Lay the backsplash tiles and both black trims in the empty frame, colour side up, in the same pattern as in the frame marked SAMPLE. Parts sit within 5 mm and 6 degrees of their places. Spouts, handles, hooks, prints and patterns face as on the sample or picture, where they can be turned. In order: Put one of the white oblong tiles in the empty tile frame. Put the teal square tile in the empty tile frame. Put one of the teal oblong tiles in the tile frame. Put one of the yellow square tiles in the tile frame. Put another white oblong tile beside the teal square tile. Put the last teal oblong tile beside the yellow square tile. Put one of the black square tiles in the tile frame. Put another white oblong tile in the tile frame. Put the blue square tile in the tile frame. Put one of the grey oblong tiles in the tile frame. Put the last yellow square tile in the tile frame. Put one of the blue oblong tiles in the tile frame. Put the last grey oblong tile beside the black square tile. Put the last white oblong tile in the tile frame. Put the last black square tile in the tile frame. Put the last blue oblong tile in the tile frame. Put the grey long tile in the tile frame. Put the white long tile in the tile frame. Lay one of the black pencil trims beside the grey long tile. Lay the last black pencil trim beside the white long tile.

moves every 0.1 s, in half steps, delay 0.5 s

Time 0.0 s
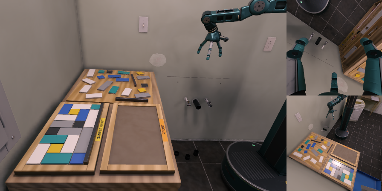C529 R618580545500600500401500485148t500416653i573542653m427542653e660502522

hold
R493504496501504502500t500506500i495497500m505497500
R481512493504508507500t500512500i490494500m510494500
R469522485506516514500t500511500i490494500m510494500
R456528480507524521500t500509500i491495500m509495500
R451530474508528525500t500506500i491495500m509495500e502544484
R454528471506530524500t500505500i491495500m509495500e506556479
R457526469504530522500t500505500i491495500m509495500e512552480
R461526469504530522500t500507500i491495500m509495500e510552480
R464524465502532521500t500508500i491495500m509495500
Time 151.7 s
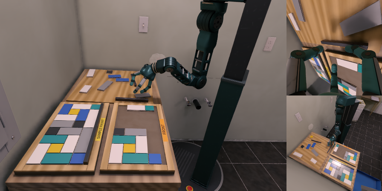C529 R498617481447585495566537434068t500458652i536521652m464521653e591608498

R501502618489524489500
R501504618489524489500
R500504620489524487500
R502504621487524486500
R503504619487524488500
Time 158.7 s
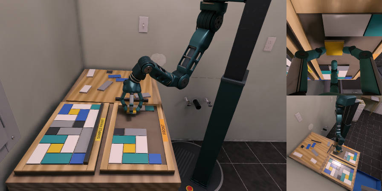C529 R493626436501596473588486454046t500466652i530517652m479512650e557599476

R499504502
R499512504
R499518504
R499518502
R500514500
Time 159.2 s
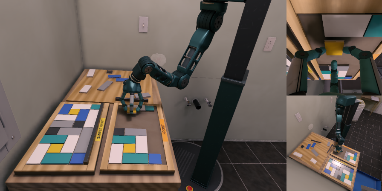C529 R493627436501596473588486454046t500466652i530517652m479512650e557599476

R502508501t500503499i496498499
R501504502t500499500i499500500
Ri501500500m499501500
R500500500t500499500i501501500m498501500
Rt500498500i502501500m497502500
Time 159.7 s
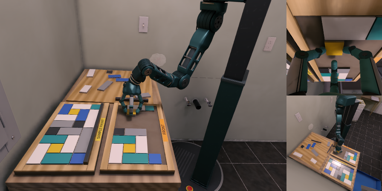C529 R493630437501596473588486454046t500466652i530517652m479512650e558599477

R500500500t500497500i503501500m497502500
Rt500496500i503502500m497502500
Rt500498500i501501500m493504501
Rm492505502
Rm493504502
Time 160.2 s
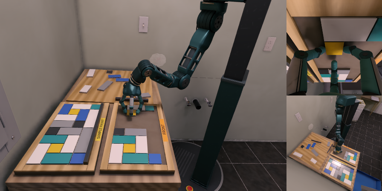C529 R493631437501596473588486454049t500464652i532518653m478513650e559600477

Rm495503502
R501498498
hold
hold
hold
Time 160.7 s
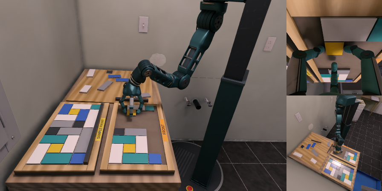C529 R493631437501596473588486454059t500460652i534520653m470517651e559600477

R500494500
R500486500
R500474500
R499468504t500497500i502501500m497502500
R495466526502504501500t500492500i507504500m492504500
R490470553506512500500t500487500i512507500m488507500
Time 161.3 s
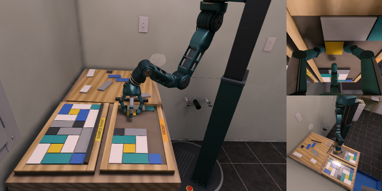C529 R493631437501596473588486454062t500460652i534520653m466519653e558600477

R486478581508518500500t500484500i515509500m485509500
R484484597510522501500t500482500i516509500m484509500
R481492607513524499500t500482500i516509500m484509500
R481498607515526500500t500487500i512507500m488507500
R481500609515526500500i507504499m493504499
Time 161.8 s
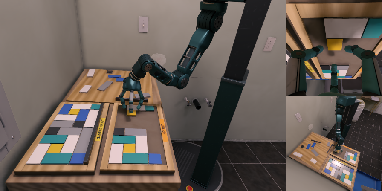C529 R492624440500596474587487452071t500455652i537522653m462522653e557599477

R481502607515524500500
R479500606514524502500
R479500606514524502500
R481500609514526502500
R481502607515526500500
